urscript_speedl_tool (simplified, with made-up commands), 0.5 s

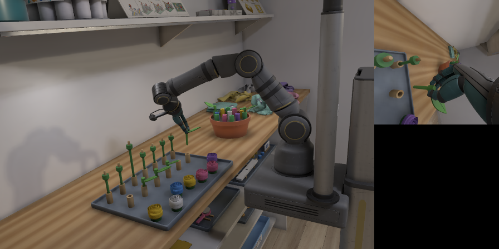R -36 388 1172, 40 92 -2, 7 -1 100, 8, tips 13 27 104, 20 49 105, 6 47 105. Base. Camera 524, -2 30 95, 100 8 0

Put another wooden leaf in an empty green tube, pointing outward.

speedl(in_tool([-0.047, 0.159, -0.022, -0.27, -0.01, -0.64]), a=5)
rq_move(255)
set_thumb([0.000, 0.000, 0.000])
set_index([0.000, 0.000, 0.000])
set_middle([0.000, 0.000, 0.000])
set_base([0.000, 0.000, 0.000])
